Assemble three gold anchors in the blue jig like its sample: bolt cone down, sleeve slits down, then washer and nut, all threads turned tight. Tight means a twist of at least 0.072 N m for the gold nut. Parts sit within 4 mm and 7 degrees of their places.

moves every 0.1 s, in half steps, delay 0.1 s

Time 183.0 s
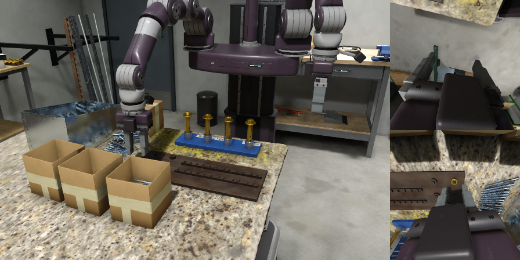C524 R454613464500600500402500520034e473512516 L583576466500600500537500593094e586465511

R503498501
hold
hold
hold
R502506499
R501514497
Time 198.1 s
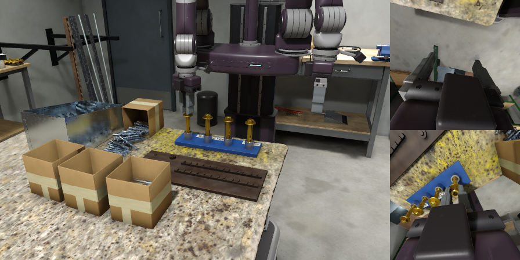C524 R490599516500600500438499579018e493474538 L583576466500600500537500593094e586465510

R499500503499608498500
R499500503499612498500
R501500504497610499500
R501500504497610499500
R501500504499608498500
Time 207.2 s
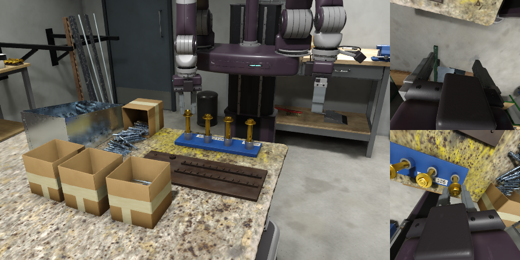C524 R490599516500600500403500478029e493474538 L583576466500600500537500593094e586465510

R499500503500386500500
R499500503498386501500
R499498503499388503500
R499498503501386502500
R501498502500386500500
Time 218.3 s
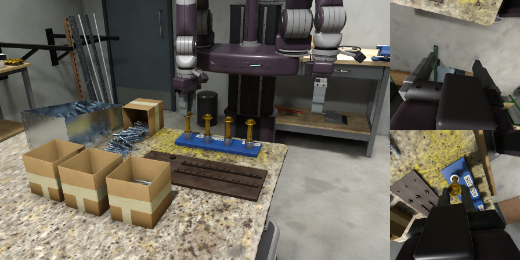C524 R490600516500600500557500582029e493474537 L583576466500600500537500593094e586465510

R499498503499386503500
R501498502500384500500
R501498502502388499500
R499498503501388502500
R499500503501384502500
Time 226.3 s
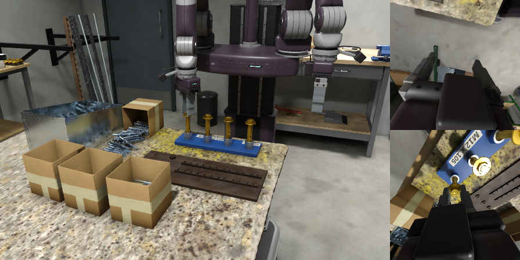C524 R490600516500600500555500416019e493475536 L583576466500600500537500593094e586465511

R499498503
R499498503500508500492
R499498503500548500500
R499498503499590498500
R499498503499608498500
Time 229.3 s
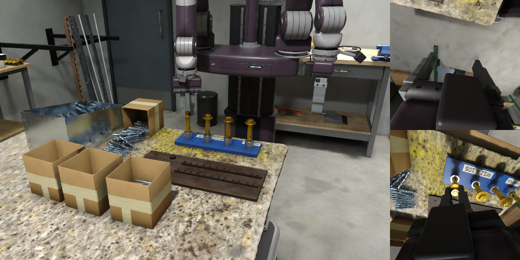C524 R490600516500600500600500507019e493475537 L583576466500600500537500593094e586465511

hold
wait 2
R500498504
hold
hold
R500498504500502500515
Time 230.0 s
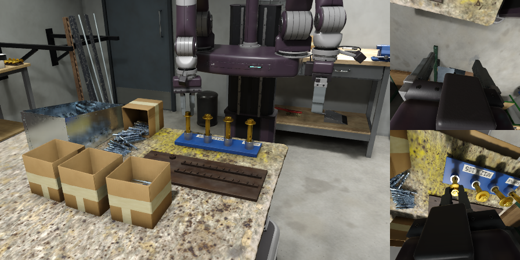C524 R490600516500600500600500507019e493475537 L583576466500600500537500593094e586465511

hold
hold
hold
R501492502
R501482502
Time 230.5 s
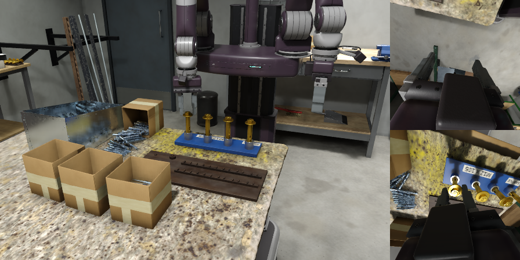C524 R490600517500600500600500506034e493475537 L583576466500600500537500593094e586465511

R498466505500500500540
R494448507500500500540
R482430509500500500530
R464420518
R449410524
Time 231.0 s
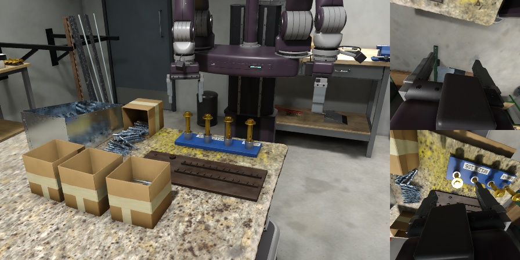C524 R487587518500600500600500506094e493467546 L584576466500600500537500593094e586465511

R438404529
R444414527
R461442520
R478468509
R491486504
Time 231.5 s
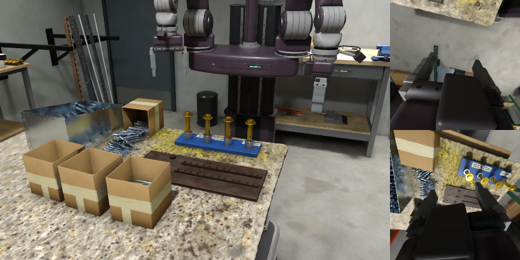C524 R474566523501600499600499506094e491455565 L583576466500600500537500593094e586465510

hold
hold
hold
hold
hold
hold
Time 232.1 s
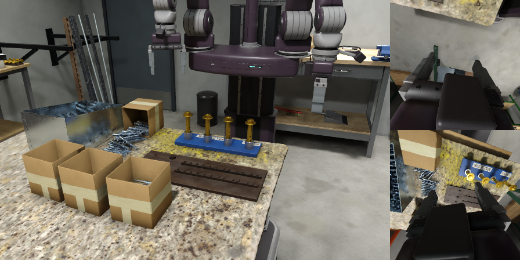C524 R474565523500600500600500506094e491454566 L583576466500600500537500593094e586465510

hold
hold
hold
hold
hold
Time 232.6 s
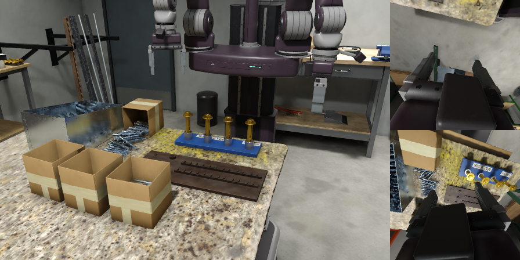C524 R474565523500600500600500506094e491454566 L583576466500600500537500593094e586465510

hold
hold
hold
hold
hold
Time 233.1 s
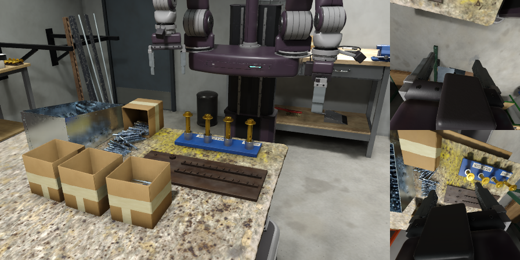C524 R474565523500600500600500506094e491454566 L583576466500600500537500593094e586465510

done
